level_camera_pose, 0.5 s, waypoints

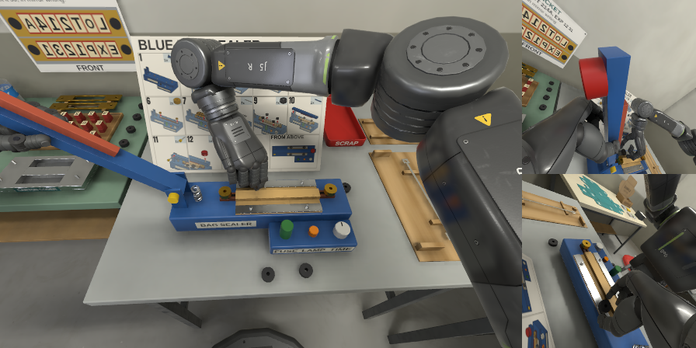R -17 360 287, 0 100 0, 59 0 -81, 18, tips 15 24 125, 16 70 125, 6 43 74, -10 40 66, -21 40 59. L -290 204 245, 98 17 4, 4 0 -100, 16, tips 15 -25 124, 15 -66 126, 6 -45 62, -10 -43 55, -22 -41 51. Base. Head -4 40. Camera 446, 1 77 64, 100 -2 0
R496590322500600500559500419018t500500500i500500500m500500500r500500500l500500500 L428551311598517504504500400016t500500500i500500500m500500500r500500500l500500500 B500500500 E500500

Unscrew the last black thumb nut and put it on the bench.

R496590322500600500444500417018t500499500 L428551311598517504504500400001t502485497i502516496
